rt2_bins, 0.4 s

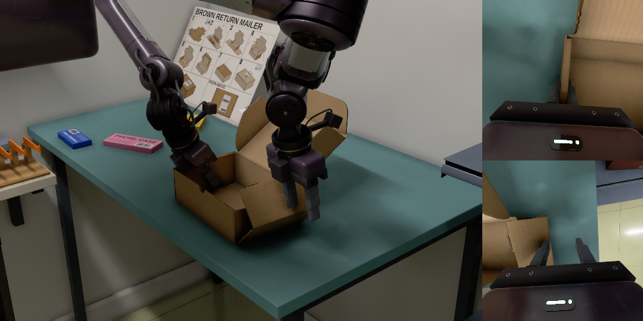R 440 -203 89, 18 -1 -98, 0 -100 1, 52. L 435 111 23, 47 0 -88, 0 -100 0, 9. Base. Camera -221 -1006 635, 50 77 -40, 83 -56 -2

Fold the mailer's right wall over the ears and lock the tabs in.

0 126 173 135 129 94 127 134 128 128 128 128 128 128 235 128 128 128
